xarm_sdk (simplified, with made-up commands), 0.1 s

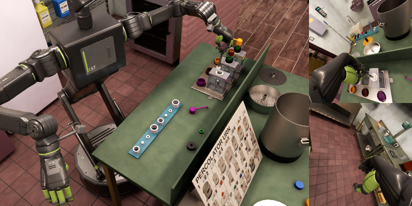R 541 -396 264, 1 0 -100, 93 -37 1, 50, tips 15 14 124, 21 79 125, 4 80 125, -12 80 122, -27 82 109. L 376 520 284, 0 0 -100, -70 -71 0, 0, tips 15 -39 124, 24 -53 125, 6 -55 126, -10 -43 56, -22 -42 51. Base. Camera 1016 -423 1066, -54 43 -73, 63 78 -1
right.set_servo_cartesian([540.8, -396.0, 264.4, 179.6, 0.0, 68.6])
right.set_gripper_position(446)
right.move_thumb(15.0, 14.2, 124.1)
right.move_index(21.0, 79.4, 125.2)
right.move_middle(4.1, 79.7, 125.4)
right.move_ring(-12.4, 79.9, 121.8)
right.move_little(-27.2, 81.7, 109.1)
left.set_servo_cartesian([375.9, 519.6, 284.1, -179.8, 0.1, -44.5])
left.set_gripper_position(0)
left.move_thumb(15.0, -38.9, 124.1)
left.move_index(23.9, -52.8, 125.2)
left.move_middle(6.3, -54.5, 125.6)
left.move_ring(-10.3, -42.9, 55.8)
left.move_little(-22.0, -41.9, 51.3)
base.move(0.0, 0.0, 0.0)

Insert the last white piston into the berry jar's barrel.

right.set_servo_cartesian([540.9, -396.3, 264.4, 179.6, 0.0, 68.5])
right.set_gripper_position(448)
right.move_thumb(15.1, 14.8, 124.5)
right.move_index(20.9, 79.7, 125.2)
right.move_middle(4.0, 79.5, 125.4)
right.move_ring(-12.5, 80.6, 121.7)
right.move_little(-27.1, 81.8, 109.1)
left.set_servo_cartesian([375.1, 534.2, 277.0, -179.6, 0.1, -43.8])
left.move_thumb(13.2, -46.4, 121.7)
left.move_index(23.1, -51.1, 124.3)
left.move_middle(5.8, -47.9, 122.5)
left.move_ring(-10.6, -43.3, 56.3)
left.move_little(-21.6, -41.9, 51.3)
base.move(0.1, -0.1, 0.0)
